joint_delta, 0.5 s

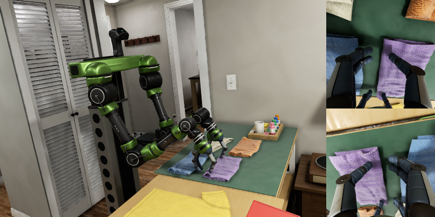R joints -16 15 110 -12 -86 -164, 574 -103 852, 1 1 -100, -100 5 -1, 36, tips 0 -27 145, 12 26 146, -12 26 147. L joints -20 16 109 -14 -87 -162, 569 70 851, 0 0 -100, 100 3 0, 36, tips 0 27 145, 12 -26 147, -12 -26 146. Torso joints 516. Base. Camera 1072 -1150 1437, -54 81 -22, 84 53 -12

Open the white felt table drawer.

R490485552495461499501t500500500i500500500m500501500 L491485553495461498501t500500500i500499500m500499500
